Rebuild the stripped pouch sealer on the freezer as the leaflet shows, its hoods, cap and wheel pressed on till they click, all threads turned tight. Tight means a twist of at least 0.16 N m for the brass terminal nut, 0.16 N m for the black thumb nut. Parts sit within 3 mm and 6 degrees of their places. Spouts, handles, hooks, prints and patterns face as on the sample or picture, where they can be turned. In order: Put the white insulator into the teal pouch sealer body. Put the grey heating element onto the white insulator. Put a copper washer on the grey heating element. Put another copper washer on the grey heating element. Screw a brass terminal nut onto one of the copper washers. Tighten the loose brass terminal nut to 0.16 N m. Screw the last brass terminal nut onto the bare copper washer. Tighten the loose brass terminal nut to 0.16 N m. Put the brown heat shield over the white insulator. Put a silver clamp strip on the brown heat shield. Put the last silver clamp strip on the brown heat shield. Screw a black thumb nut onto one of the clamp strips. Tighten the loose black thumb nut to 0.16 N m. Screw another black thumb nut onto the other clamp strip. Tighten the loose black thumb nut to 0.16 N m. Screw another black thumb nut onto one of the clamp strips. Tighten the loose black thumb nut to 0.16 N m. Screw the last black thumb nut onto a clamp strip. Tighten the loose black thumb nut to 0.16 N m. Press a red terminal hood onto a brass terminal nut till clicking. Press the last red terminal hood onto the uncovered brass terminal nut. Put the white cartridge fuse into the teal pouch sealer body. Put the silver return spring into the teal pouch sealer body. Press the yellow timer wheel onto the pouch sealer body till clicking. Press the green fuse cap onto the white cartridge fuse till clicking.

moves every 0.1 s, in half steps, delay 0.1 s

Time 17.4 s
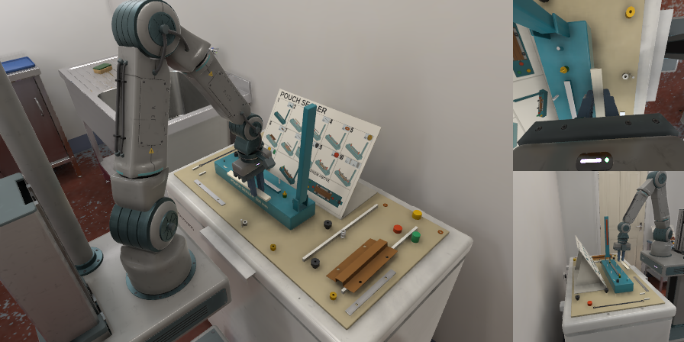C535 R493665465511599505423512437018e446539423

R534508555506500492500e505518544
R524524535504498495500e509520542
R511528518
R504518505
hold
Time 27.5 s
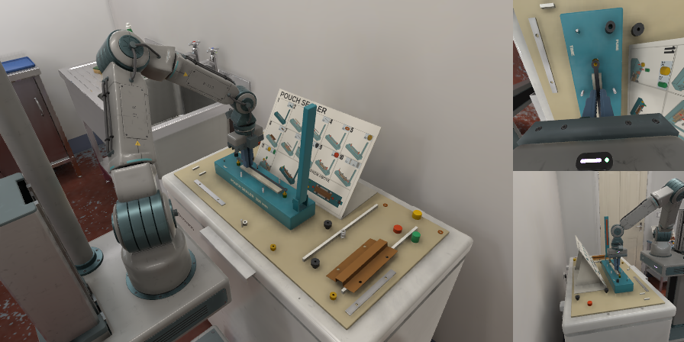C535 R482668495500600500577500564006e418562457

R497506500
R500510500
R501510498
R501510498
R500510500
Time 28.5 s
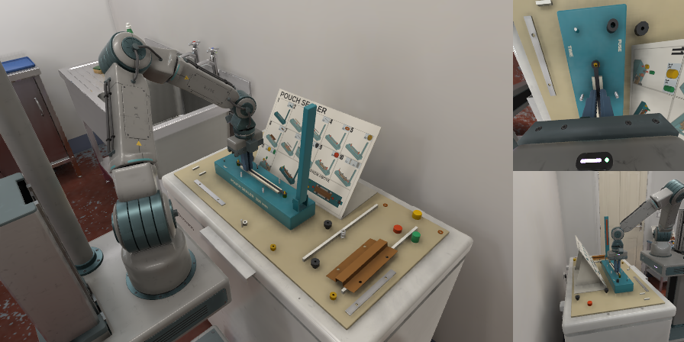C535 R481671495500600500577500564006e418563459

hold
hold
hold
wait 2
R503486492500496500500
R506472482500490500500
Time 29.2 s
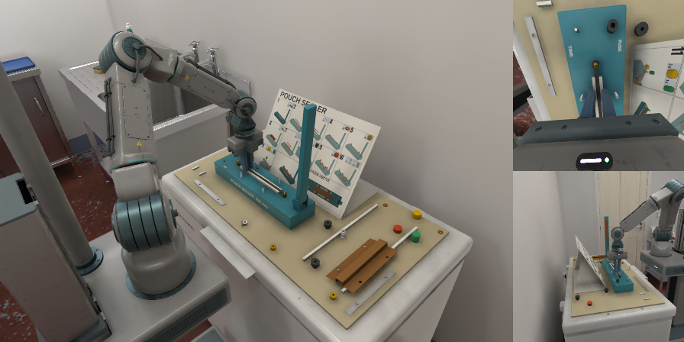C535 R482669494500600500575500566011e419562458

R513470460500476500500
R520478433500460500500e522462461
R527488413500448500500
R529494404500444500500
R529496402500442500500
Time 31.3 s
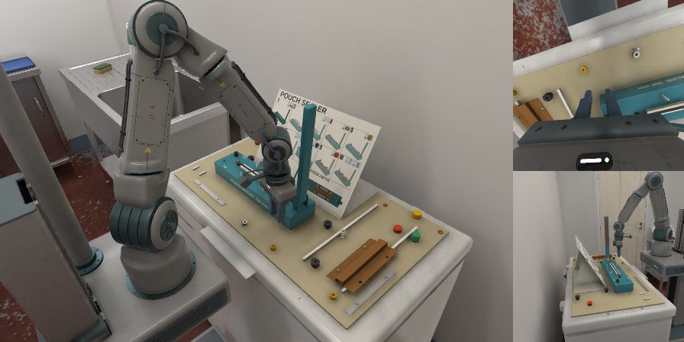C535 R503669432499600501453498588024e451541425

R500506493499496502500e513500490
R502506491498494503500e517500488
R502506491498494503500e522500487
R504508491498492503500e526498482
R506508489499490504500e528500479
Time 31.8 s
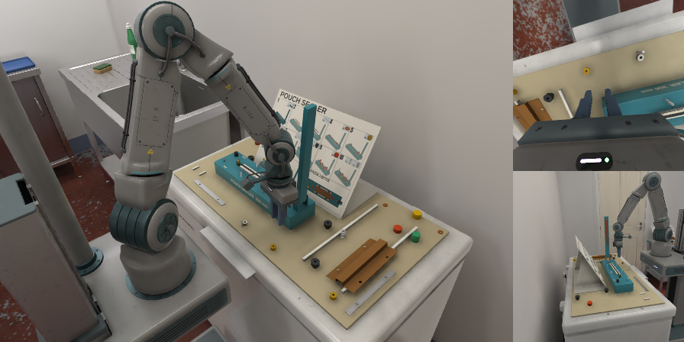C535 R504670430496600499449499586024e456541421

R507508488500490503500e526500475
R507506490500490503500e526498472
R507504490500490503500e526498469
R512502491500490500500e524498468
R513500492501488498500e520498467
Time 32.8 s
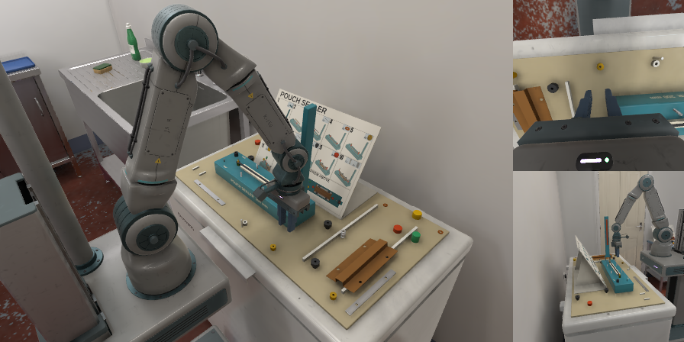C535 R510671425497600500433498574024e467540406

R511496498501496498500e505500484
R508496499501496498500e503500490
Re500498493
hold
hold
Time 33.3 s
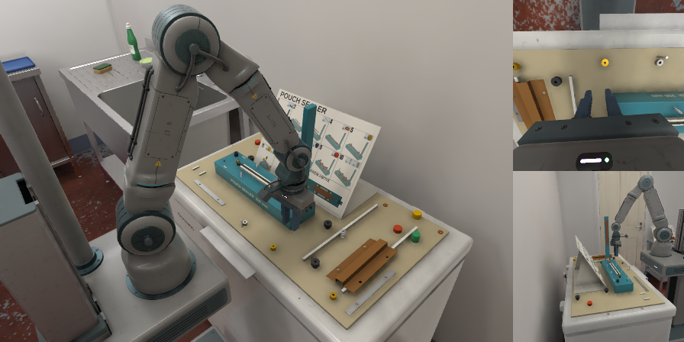C535 R512670425498600501431498572024e467540403

R507502498500496500500
R541508488500470500500
R580514483501444498500
R601516488503436500500
R603514499503436500500
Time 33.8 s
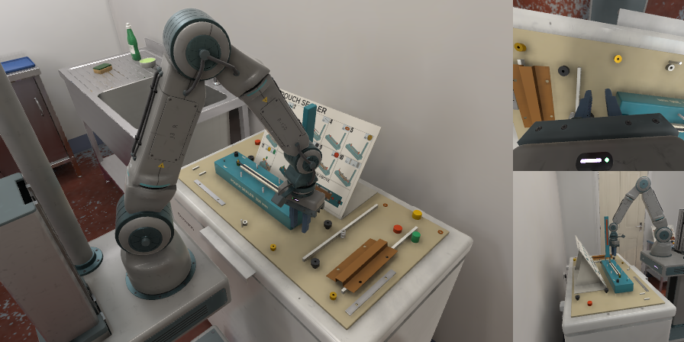C535 R526673422498600501411498545024e478545401

R602512511501438498500
R602514521501442498500
R600512530501444498500
R596510535501444498500
R593510542503444500500
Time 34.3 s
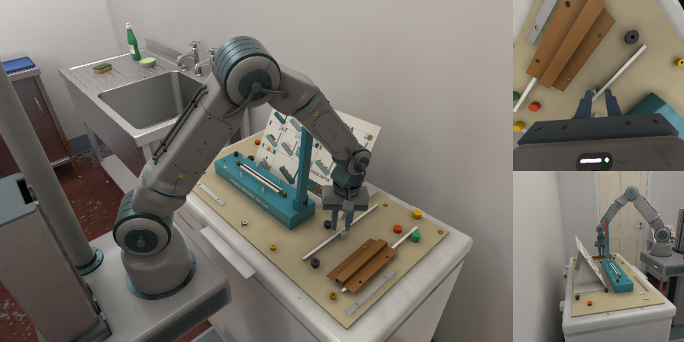C535 R554676428498600501400498491024e497558399

R591510548503446500500
R587508557502444497500
R582506564502442497500
R575506571503442500500
R566506572503444500500
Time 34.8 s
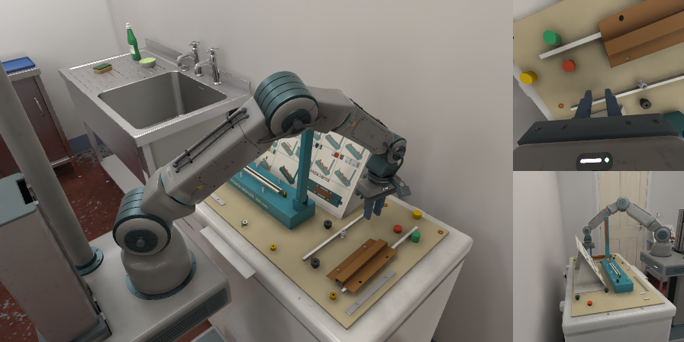C535 R577678444497600501419498442024e512578404

R554506568502450497500
R542506561502458497500
R528510549501470498500
R518512533501480498500
R507508518501488498500
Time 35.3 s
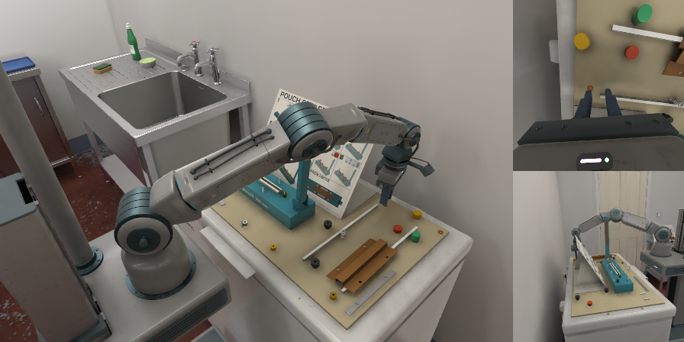C535 R587680458497600501443499418024e518594413

hold
hold
hold
hold
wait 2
R503498500500488500500
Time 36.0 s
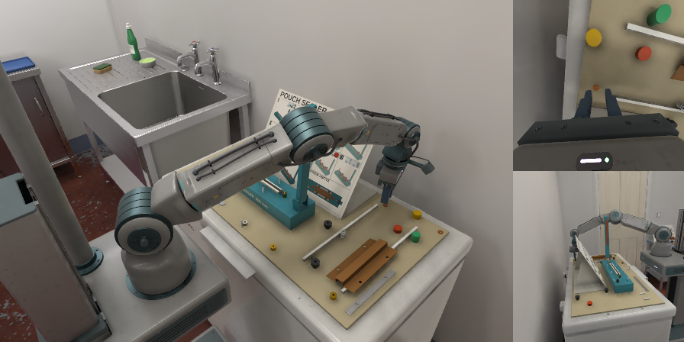C535 R587680459497600501445500416024e519594413

R507496498501474498496
R508498499500458497500
R510500500499446494500
R509498504500444497500
R506496502500448497500
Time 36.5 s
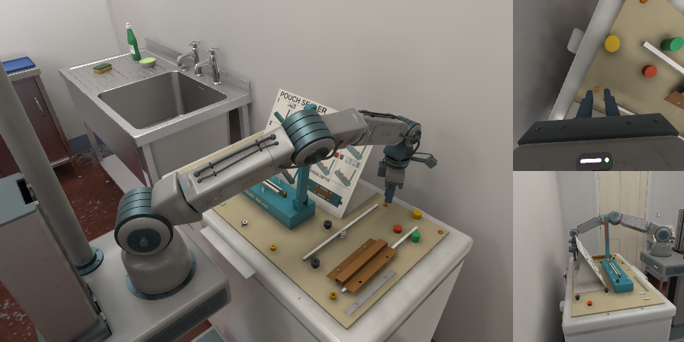C535 R589680459499600500482500402020e520597413

R503500502500460497500
R500504503500472497500
R499506502498486499500
hold
hold
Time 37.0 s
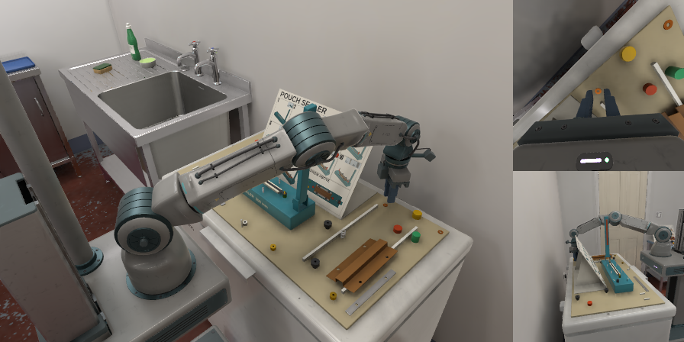C535 R590680460501600499505499400020e520597413

hold
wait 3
R496512499501522506503
R493524500501542508500
R496530499501532506500
R498526499
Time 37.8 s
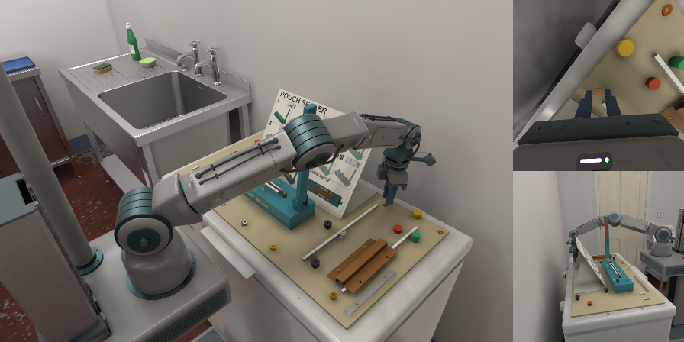C535 R589684460497600500485500401023e520600414

R500518500
R500512500
hold
R500502500499500502486
hold
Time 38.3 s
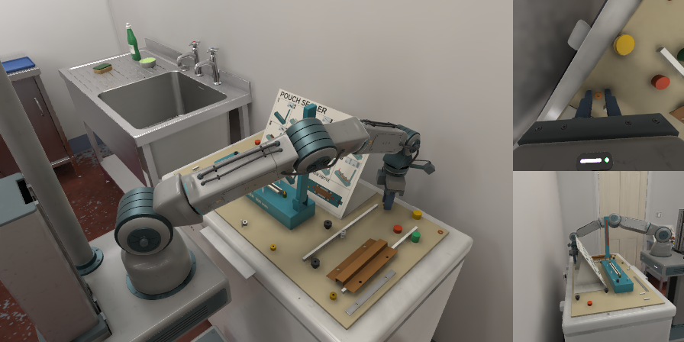C535 R589687460497600500484500401023e521602414

R500502500500500500500
hold
hold
hold
R498486493500504500500
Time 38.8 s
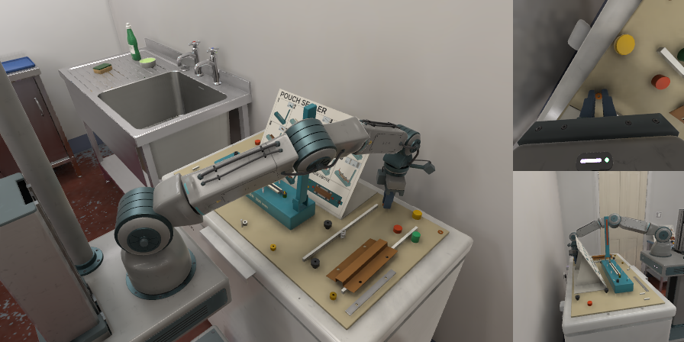C535 R589687460497600500484500401012e521602414

R493472482498512499500
R483466460498530499500
R471470438498546499500
R454474425498558499500
R439478422498566499500
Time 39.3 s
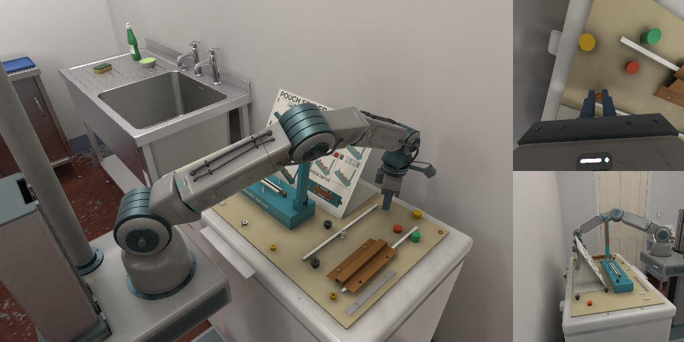C535 R582680448498600500453499412012e516585405

R426482425498566499500
R420484430497564500500
R415488437499562502500
R410490443499560502500
R406490449499558502500
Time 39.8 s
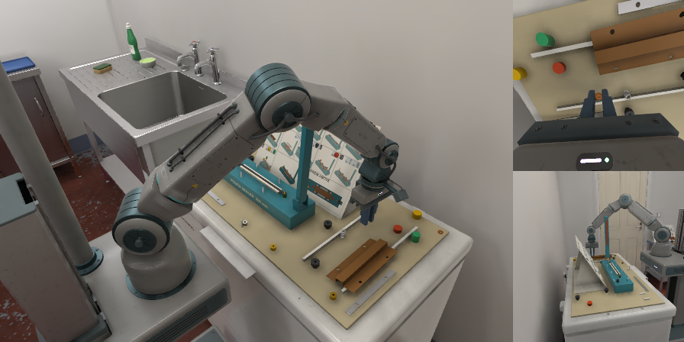C535 R561676429500600500411500454012e501562397

R404488455498558499500
R402490461498560499500
R398490469499562502500
R397490481499564502500
R396488492500564500500
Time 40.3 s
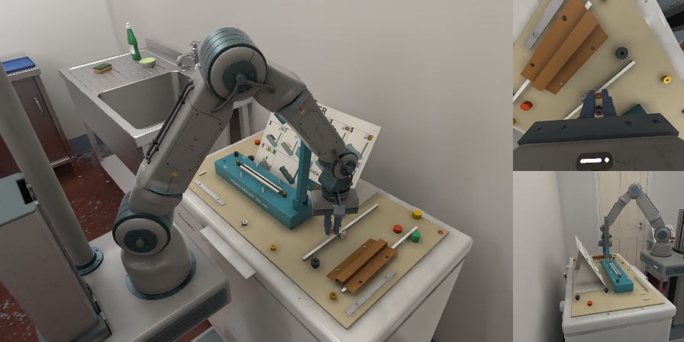C535 R531673420501600500401501516012e482547398

R397488508500566500500
R399486525500566500500
R409484545500568500500
R419484562500570500500
R437482578501570498500
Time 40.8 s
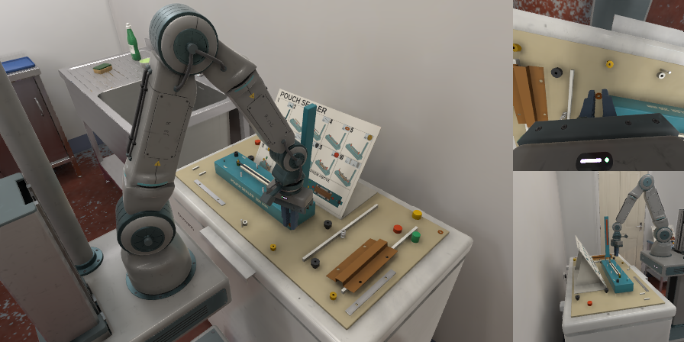C535 R508670429502600500426502567012e463539405

R457480590501570498500
R485480596503570500500
R511480596503568500500
R528488583503560500500
R534496568501546498500
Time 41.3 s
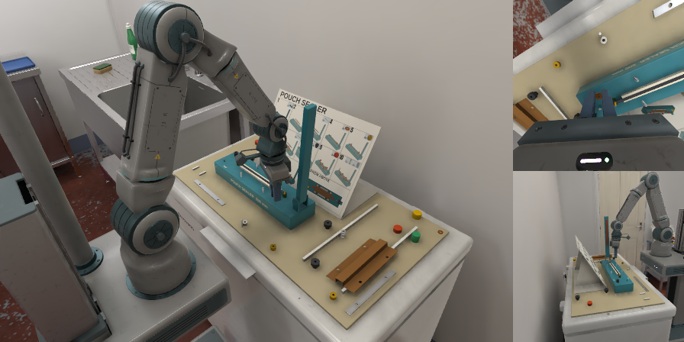C535 R505665453503600500479501598012e459540416

R531508546501532498500
R521518526501518498500
R510514510501508498500
R502504504
hold
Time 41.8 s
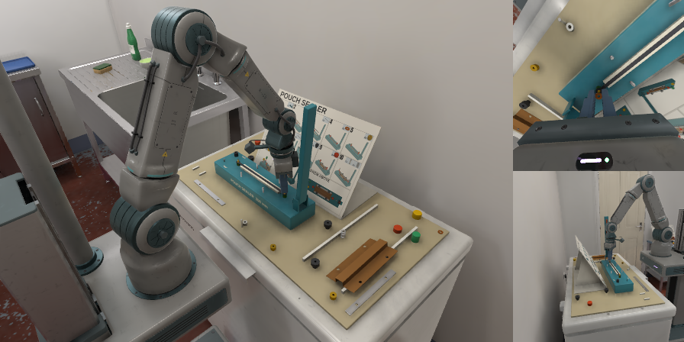C535 R510667460505600500495500600012e463543422

hold
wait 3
R498502499502500501500
R497502498502500504500
R498506499
R500508500
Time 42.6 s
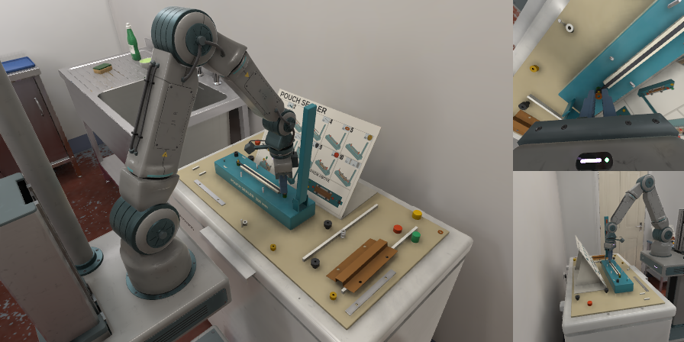C535 R509668460503600501495499600012e464543422

R500510500
R500510500
R500512500
R500510500
hold
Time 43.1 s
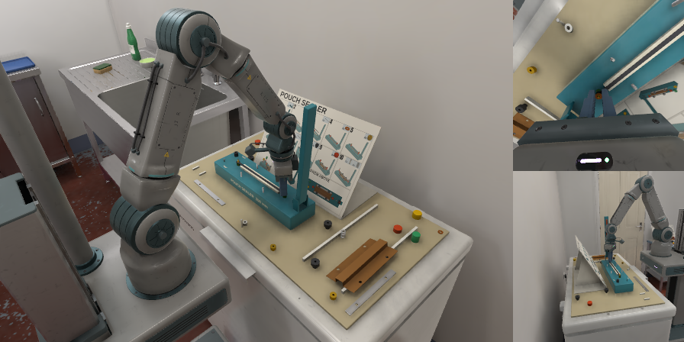C535 R509671460503600501495499600012e465545423

hold
hold
R501500498500500500510
R500498500500500500508
R500498500
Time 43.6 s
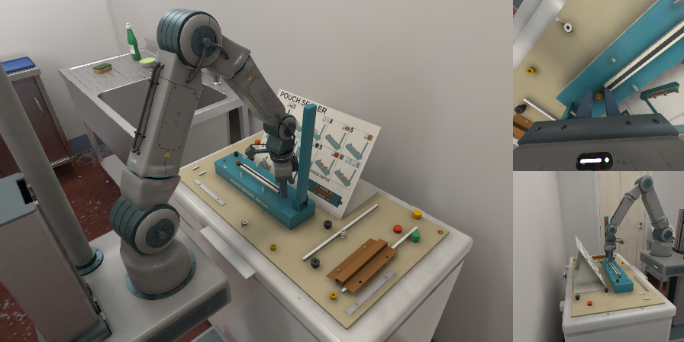C535 R509671460503600501495499600020e465545423

hold
hold
hold
R498486496501500498500
R496474492506498495500
R490478480511496488500
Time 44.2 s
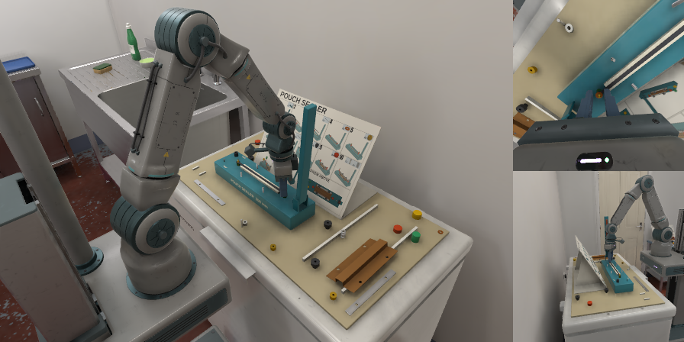C535 R509668459505600503494498600020e463543420

R488488466516494482500
R493496450520490477500
R499498434520488477504
R509500434514490481500
R518500439508492486500
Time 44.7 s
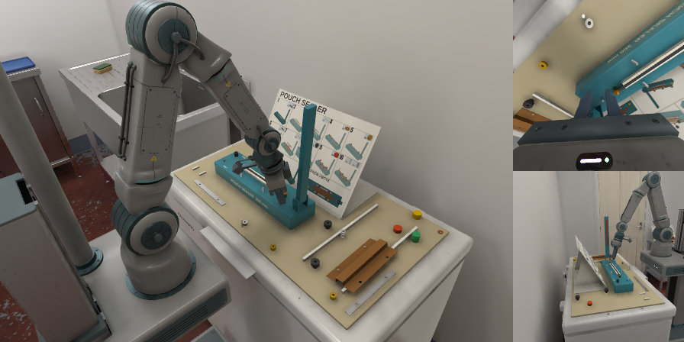C535 R508666445522596519484484597024e457537406

R522500444506492489500
R532502441504492491500
R548504439502492491500e529504454
R560506440499494494500e534510461
R577506447499496494500e545514466
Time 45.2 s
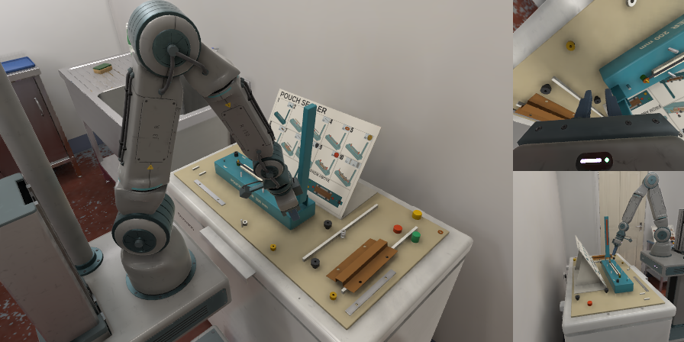C535 R520667428529593524475483595024e463537393

R592506457499498494500
R602508474501500496500
R604508491500502497500
R606508499500504497500
R605508506498506499500
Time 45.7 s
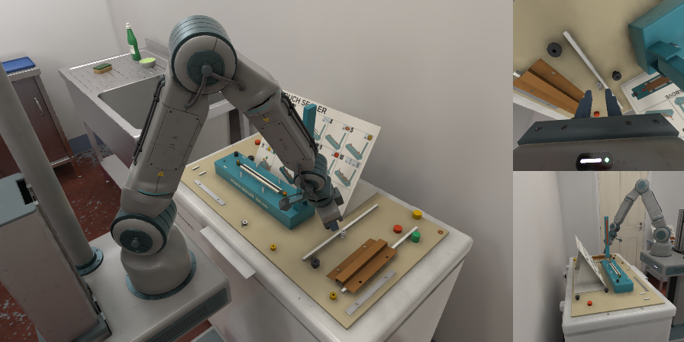C535 R545669424531592524476484596024e479544391

R604508508500508500500
R603508512499508502500
R603510512497508500500
R604510515496508502500
R603510512495506504500
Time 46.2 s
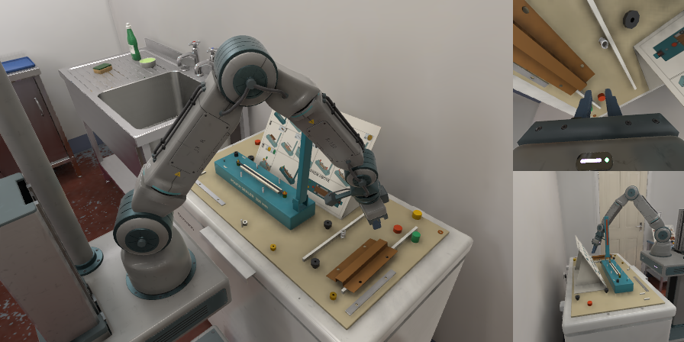C535 R574671427531593520483485597024e494556402

R603512509493506502500
R603514509492508504500
R603514509491508506500
R600514507488508506500
R596514505488508506500
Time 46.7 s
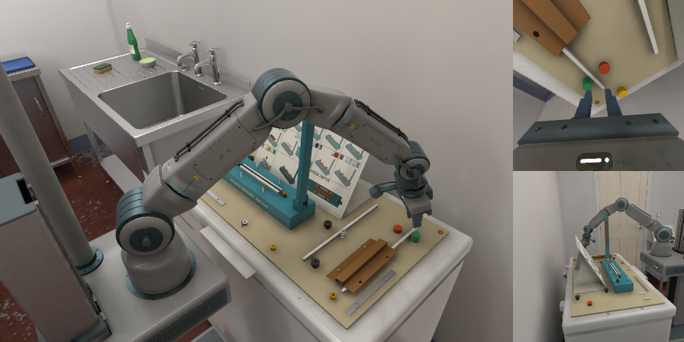C535 R601675429526596509490493599024e510577413

R586514505489506504500
R573514502492504504500
R553514500493504502500
R534514501
R519508502498502499500
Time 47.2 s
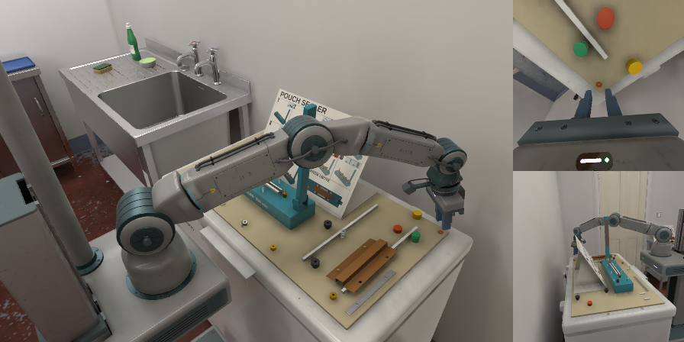C535 R618679429522597501495500600024e521602415

hold
R500498500500500500500
hold
hold
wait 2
R499514502500500507496
